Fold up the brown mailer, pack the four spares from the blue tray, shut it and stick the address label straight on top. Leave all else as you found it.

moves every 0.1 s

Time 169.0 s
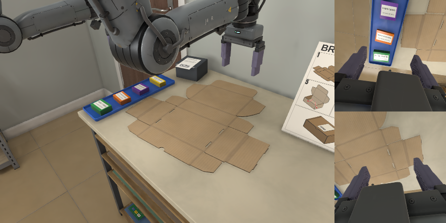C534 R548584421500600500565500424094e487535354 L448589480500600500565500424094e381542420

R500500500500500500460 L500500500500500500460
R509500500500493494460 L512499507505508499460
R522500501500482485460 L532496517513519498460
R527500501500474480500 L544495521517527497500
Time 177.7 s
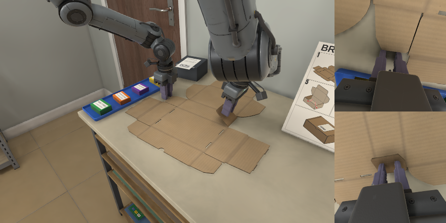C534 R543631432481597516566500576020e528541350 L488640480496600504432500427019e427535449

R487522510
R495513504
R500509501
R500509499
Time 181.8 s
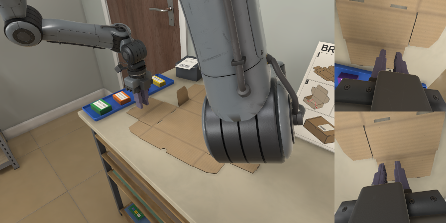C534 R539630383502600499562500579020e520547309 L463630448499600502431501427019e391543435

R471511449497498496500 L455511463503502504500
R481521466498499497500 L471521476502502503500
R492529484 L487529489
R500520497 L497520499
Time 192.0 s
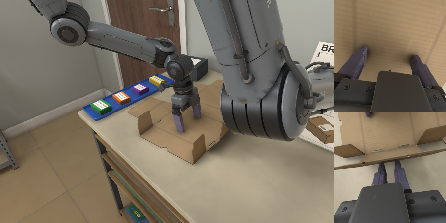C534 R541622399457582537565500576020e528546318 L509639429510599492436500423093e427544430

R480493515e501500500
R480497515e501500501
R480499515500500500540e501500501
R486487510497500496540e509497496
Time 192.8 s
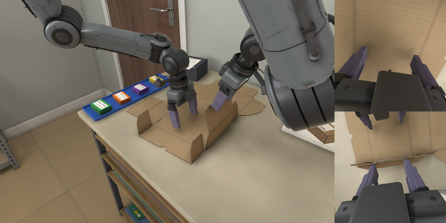C534 R532602407472593525565499576064e541540317 L505632429510599491436500424093e422545431

R478494519490500489537e523487537 L481452516500500500496
R470513524492500492500e512491544 L472459510502500502500
R467523526495500495500e501495541 L460470502504500505500
R466532525e488503531 L453482494504500506500e480509469
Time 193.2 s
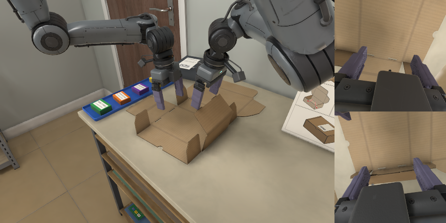C534 R519608418482597515565500576093e547536333 L491615433507600495436500423089e413547426

R466538526501500502500e479508522 L452491488504500505500e478511442
R465541526503500504500 L452499480500500501500e462507442
R465542525504500504500 L454505470495500496500e441498466
R465544527 L468514477495500494500e440491501
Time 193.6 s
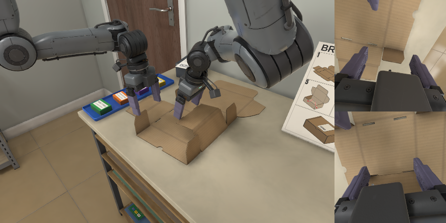C534 R506623428478596518565501576093e537539344 L474615425508599493436500424089e395549407

R468546526502500502500 L487527490e460491524
R480537518502500501500 L499535499
R494521507 L502537500
R500513499 L501528499
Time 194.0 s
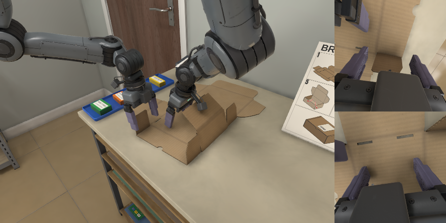C534 R497638436477595519565500576093e527540355 L470629422510599491436500423089e385546417

R501512497 L500513500
R501512497
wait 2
R501512497
hold
L498499500
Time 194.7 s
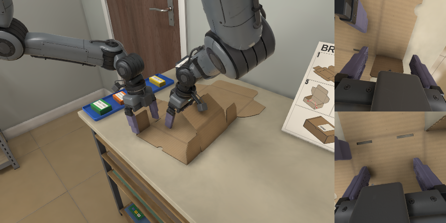C534 R498638436476595520565500576093e527540354 L470632422511599491436500423089e385546419

hold
hold
hold
L493510506500502500500
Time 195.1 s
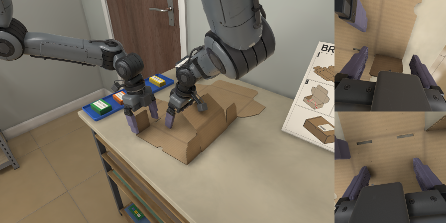C534 R498638436476595520565500576093e527540354 L470632422511599491436500423089e385546419

L487519510500504500500
L488518509
R501511497 L496511503
R501506497 L500509500
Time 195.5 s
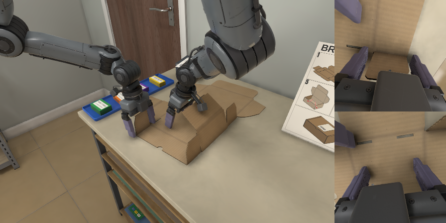C534 R498638436476595520565500576093e527540354 L466639425510599491433500426088e384545422

R500499498 L500508500
R499485499 L500508499
R498470501
R499463502
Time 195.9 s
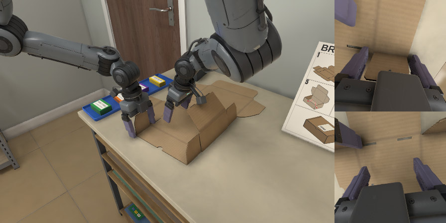C534 R497632436476595520565500576093e529540352 L466639425511599492433502426088e383545423

R500466501
R500479501
hold
hold
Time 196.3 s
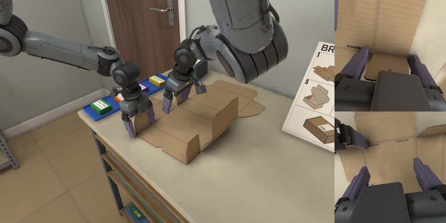C534 R497622437476595520565500576093e531540350 L466639425511599493433502426088e383545423

R501500500
hold
R500502500
R498514501500501500500
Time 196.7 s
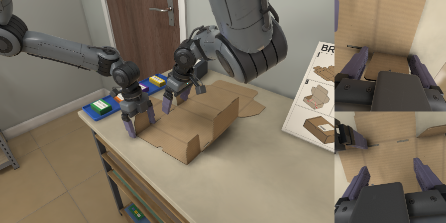C534 R496623437476595520565500576093e531540350 L466639425511599493433502426088e383545423

R495527503500502500500
R494532503500502500500
R494530503500502500500
R498523501
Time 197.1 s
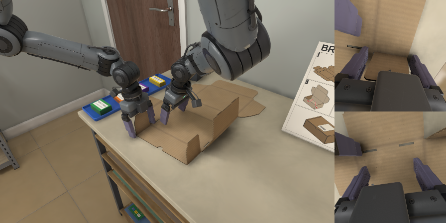C534 R493637438477595520567501574093e526540355 L466639425511599493433502426088e383545423

R501514500 L500504499
R503510499 L500489499
R504511497 L501474500498501501500
R504512496 L504475507
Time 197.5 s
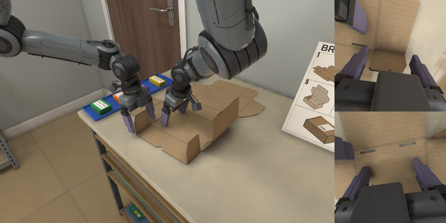C534 R494638438477595521567500574092e525540356 L466634425511599491433501426089e382545422

L508487511
L510492510
L508491508
L508489509
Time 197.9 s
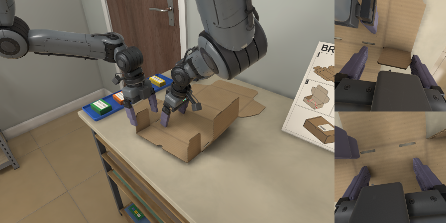C534 R494638438476595521567500574092e525540356 L469628429510599490432499426090e386546421

L509489510
L510489511
L511489513
L512489514
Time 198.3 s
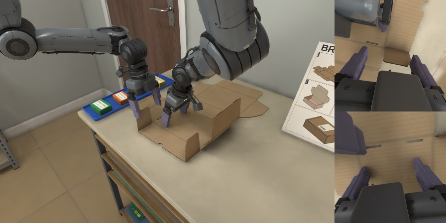C534 R495638438477595521568500574094e525540355 L473624433510599490432499426090e391547421

R498500502500500500500 L496505494500500500500
L491509491500500500500
hold
hold
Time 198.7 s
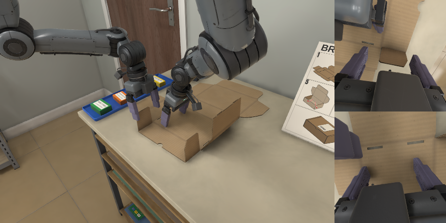C534 R494638438477595521568500574093e525540356 L471625431509599490432499426089e390547421

R501500501
R502498503500501500500 L496508498500502500500
R504494507500505500500 L490519496501505499500
R505496509500505500500 L489520497501505499500
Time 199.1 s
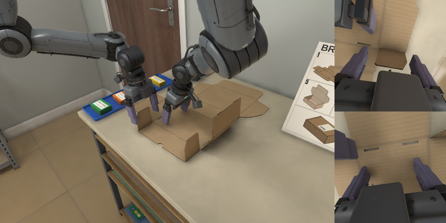C534 R496637441478595522571500571093e525540356 L469630430510599490429500430089e387546423

R503504506 L493511498
R504509502
R504511498
R503511497500501500500
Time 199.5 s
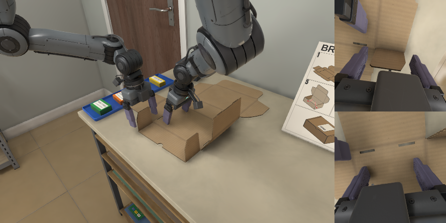C534 R496638442478595522571500570093e524539358 L468632430510599490428500430089e385545424

hold
hold
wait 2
L502500500
L502500499
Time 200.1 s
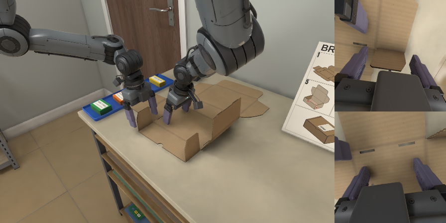C534 R496638442478595523571500570093e524539358 L469632430510599490428500430089e386545424

hold
hold
hold
L506497506
L511495511
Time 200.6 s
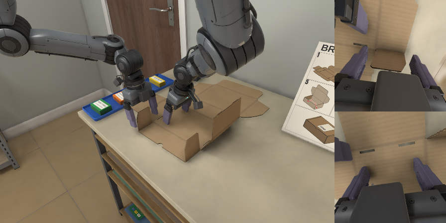C534 R496638442478595523571500570093e524539358 L469632430510599490428500430089e387546424

L510493510
L506492506
L507491506
L508491508
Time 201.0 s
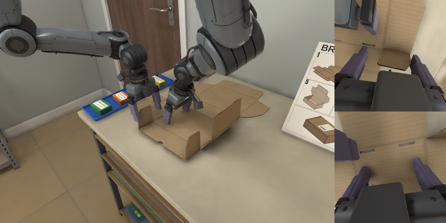C534 R497638442478595523572500570093e524539358 L472628433509599489428499430091e391546424

L508491508
L509491509
L510491510
L511491511
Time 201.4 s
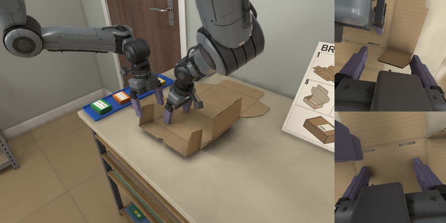C534 R497638442478595523572500569093e524539358 L475625436509599489428499431091e395547424

L512491512
L513491514
L514492515
L515494515
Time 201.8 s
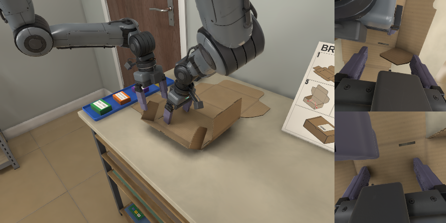C534 R497638442478595523572500569093e524539358 L479621440509599489428499430090e401547426

L515496515
L516498516
L516501516
L515503516
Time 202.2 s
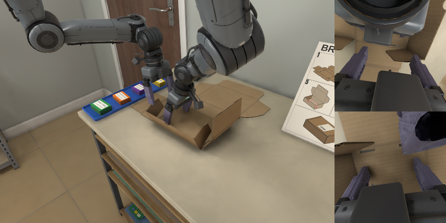C534 R497638442478595523572500569093e524539358 L486620446509599489428499430090e408546430

L513506515
L512508513
L509508509
L506506505
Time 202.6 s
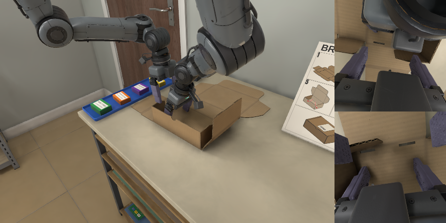C534 R497638442478595523572500569093e524539358 L491623452509599489428499430089e413545434

L502503502
hold
hold
R508488491 L501502501
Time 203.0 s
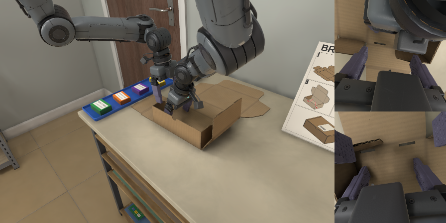C534 R497638442478595523572500569093e524539358 L492623452509599489428498430090e414544435

R516465486499501499500
R521449485498501498500
R517450481496500497500
R499465472497500497500
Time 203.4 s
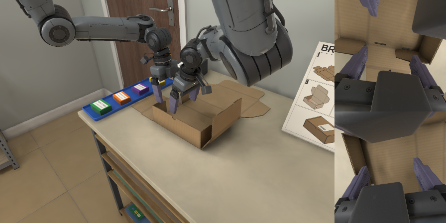C534 R504620435481596520573500569093e533540347 L492623453509599489428499430090e414544435

R481485468
R474515483501499502500
R477539507504499505500
R482547523
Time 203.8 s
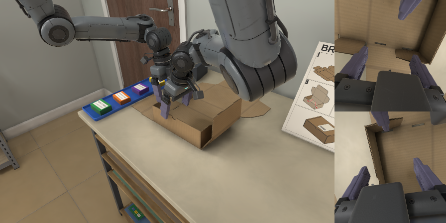C534 R495625429479596521572501569093e530543341 L492623453509599489428499430089e414544435

R485544527502500501500
R491530519
R498517506
R502511499
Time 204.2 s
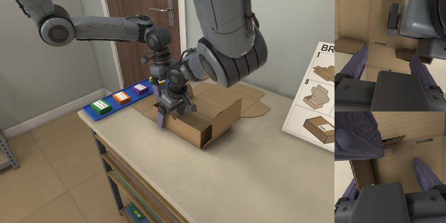C534 R491638437478595522572500569093e524542352 L492623453509599489428499430089e414544435

R502509498 L501500500
L507489505501501499500e507500499
R502509497 L515477514
L527481525
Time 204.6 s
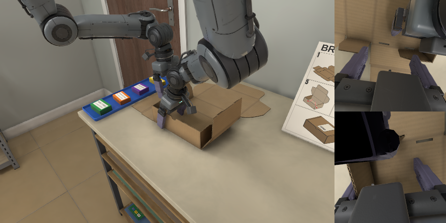C534 R491639437479595524572498569094e524542351 L495618455510599490428500431089e417544435

L534494533500501500500
L535506534
L530515529
L517531516
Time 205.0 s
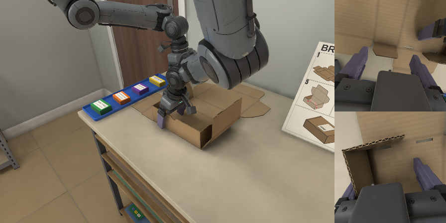C534 R491639437480595525572498569094e524542351 L510620469510599490427500432089e434535445

L505542504
L497531499
L499511499
hold
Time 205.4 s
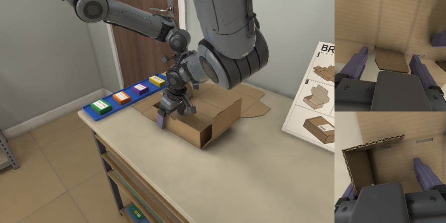C534 R491639437480595525572497569094e524542351 L511631470510599490427500432089e440532446

hold
hold
hold
L499501500
hold
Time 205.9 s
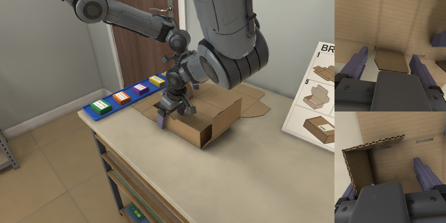C534 R491639437480595525572497569094e524542351 L511632470510599490427501431089e439532445

hold
hold
L494498495
L489495490
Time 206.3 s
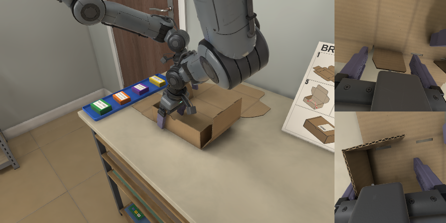C534 R491639437480595525572497569094e524542351 L509631469510599490427501431089e437533445

L489494489
L494493493
L494493493
L492494492499501501500
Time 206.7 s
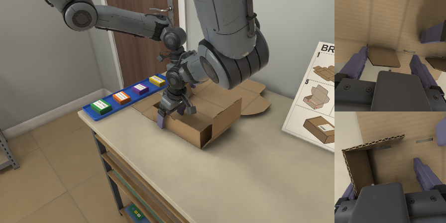C534 R491639437480595525572497569094e524542350 L507627466511599491427502431091e430537444

L491494492
L490495491
L489495489
L488495488
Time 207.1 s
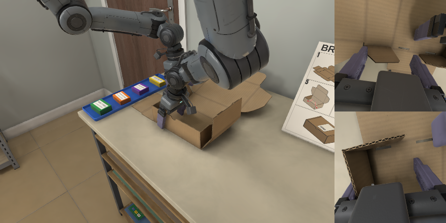C534 R491639437480595525572497569094e524542350 L504623464511599491427502432091e426539442

L486495487
L485496487499500502485
L487497487
L489498488
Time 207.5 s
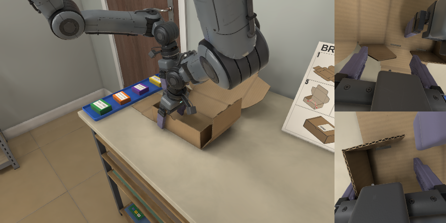C534 R491639437480595525572497569094e524542350 L500620460511599492427502432085e421541440

L487500487
L483502484e488507487
L482505483
L484507483
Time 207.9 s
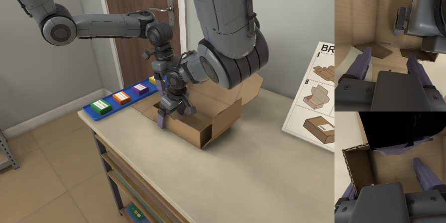C534 R491639437480595525572497569094e524542351 L494619454511599491427502432076e415544435

L486509486501500503500
L489511488502500505479
L493512492501500504500
L497512496
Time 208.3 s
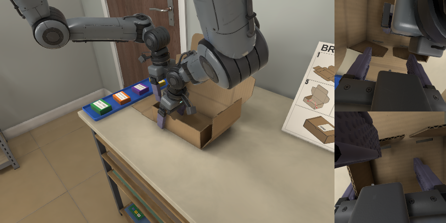C534 R491639437480595525572497569094e524542351 L490621451508600496427503432074e411545433

L498512498
L499510499
L500507500
hold
hold
